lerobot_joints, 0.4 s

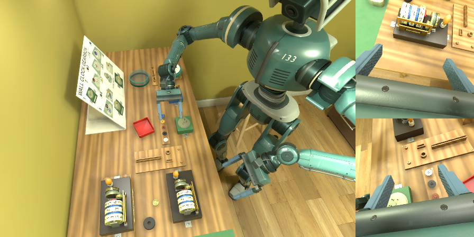R joints 21 60 -36 113 -91 42 -35, 456 -172 117, 40 72 -58, 87 -49 -1, 80. L joints 84 72 -105 130 -145 41 57, 462 209 153, 66 -32 -68, -44 -90 -1, 110. Torso joints 464. Base. Camera 820 343 912, -38 -48 -79, -80 60 2
{"right_j1.pos": 21.3, "right_j2.pos": 59.8, "right_j3.pos": -35.8, "right_j4.pos": 113.3, "right_j5.pos": -91.4, "right_j6.pos": 42.5, "right_j7.pos": -35.3, "right_grip.pos": 72, "left_j1.pos": 84.1, "left_j2.pos": 71.7, "left_j3.pos": -104.8, "left_j4.pos": 130.1, "left_j5.pos": -144.5, "left_j6.pos": 41.4, "left_j7.pos": 56.6, "left_grip.pos": 100, "t1.pos": 463.6, "forward.pos": 0.0, "left.pos": 0.0, "turn_left.pos": 0.0}

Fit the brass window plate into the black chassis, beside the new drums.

{"right_j1.pos": 21.3, "right_j2.pos": 59.8, "right_j3.pos": -35.8, "right_j4.pos": 113.3, "right_j5.pos": -91.5, "right_j6.pos": 42.5, "right_j7.pos": -35.2, "right_grip.pos": 72, "left_j1.pos": 83.6, "left_j2.pos": 80.7, "left_j3.pos": -104.1, "left_j4.pos": 138.4, "left_j5.pos": -145.6, "left_j6.pos": 41.8, "left_j7.pos": 54.7, "left_grip.pos": 100, "t1.pos": 463.6, "forward.pos": 0.0, "left.pos": 0.0, "turn_left.pos": 0.0}
